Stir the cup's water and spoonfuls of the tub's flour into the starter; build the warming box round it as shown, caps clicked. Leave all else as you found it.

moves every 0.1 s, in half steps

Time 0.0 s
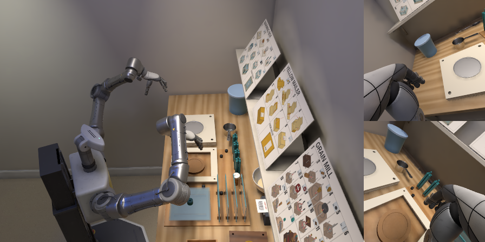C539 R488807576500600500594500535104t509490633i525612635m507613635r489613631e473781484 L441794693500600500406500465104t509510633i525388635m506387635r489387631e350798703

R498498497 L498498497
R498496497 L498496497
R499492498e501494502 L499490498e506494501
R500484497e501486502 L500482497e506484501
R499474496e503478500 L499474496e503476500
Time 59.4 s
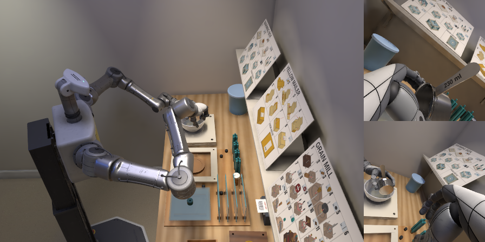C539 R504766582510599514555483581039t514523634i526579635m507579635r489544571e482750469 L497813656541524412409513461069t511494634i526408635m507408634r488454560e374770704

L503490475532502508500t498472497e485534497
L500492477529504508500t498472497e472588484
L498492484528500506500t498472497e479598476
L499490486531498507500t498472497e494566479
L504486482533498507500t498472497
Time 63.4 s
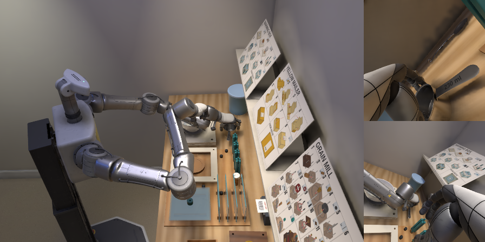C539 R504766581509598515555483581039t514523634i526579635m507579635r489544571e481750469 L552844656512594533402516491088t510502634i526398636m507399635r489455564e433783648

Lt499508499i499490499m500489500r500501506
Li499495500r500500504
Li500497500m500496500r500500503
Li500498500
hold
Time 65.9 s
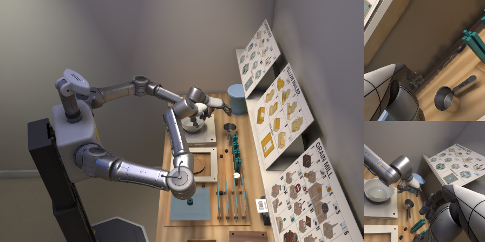C539 R504766582509598515555483581039t514523634i526579635m507579635r489544571e481750469 L532815655516596523401516501104t509510633i525387635m507388635r489456571e417770679

L400460515487512503500e421474574
L400462515488512504500
L401462516488514504500
L401460516487514503500
L400460515487512503500
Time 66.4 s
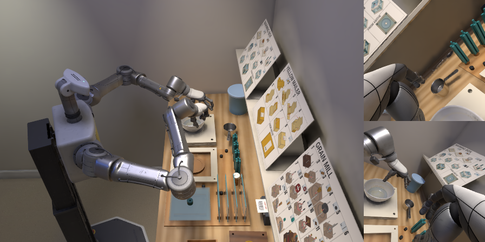C539 R504766582509598515555483581039t514523634i526579635m507579635r489544571e481750469 L506804658518598511402517512104t509510633i525387635m507388635r489456571e393763698

L400462515488512504500
L401462513488514504500e413452535
L406464512488512501500e411450529
L417468511490510503500
L432474510490510503500
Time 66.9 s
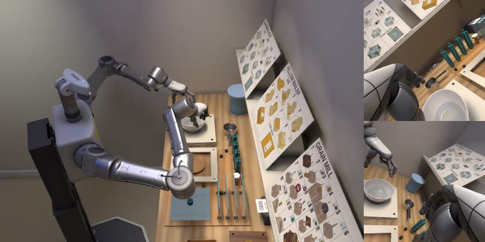C539 R504766582509598515555483581039t514523634i526579635m507579635r489544571e481750469 L483795662518598501404518520104t509510633i525387635m507388635r489456571e368751707

L451480508
L468486505497504502500
L483494501
L493498498498502501500
hold
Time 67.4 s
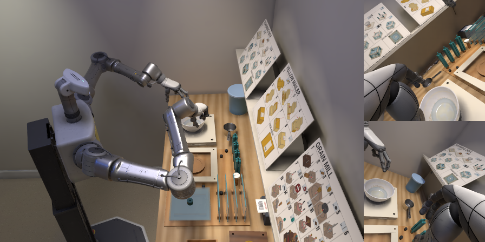C539 R504766582510598514555483581039t514523634i526579635m507579635r489544571e482750469 L473792663517599496405517524104t509510633i525387635m507388635r489456571e360746708

hold
hold
hold
L500498497
hold
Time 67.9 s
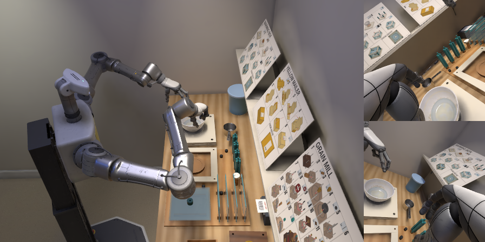C539 R504766582510598514555483581039t514523634i526579635m507579635r489544571e482750469 L473792663517599496405517524104t509510633i525387635m507388635r489456571e360746708

L500498497
hold
hold
hold
B500501497
